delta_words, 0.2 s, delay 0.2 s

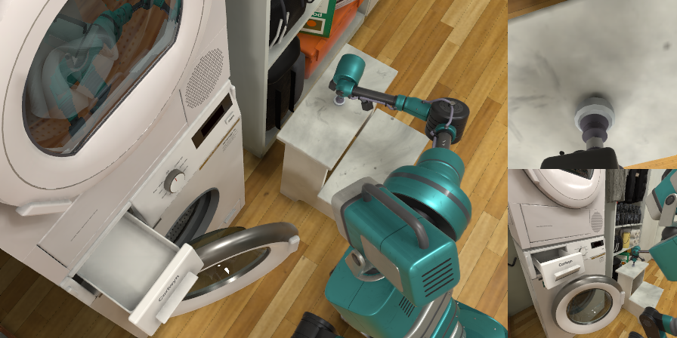R 255 1492 861, -1 100 7, 60 -5 80, 0. Camera 2008, 0 92 39, 100 0 0

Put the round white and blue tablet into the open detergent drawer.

R left 1 up 20 near 3 tipaway 0
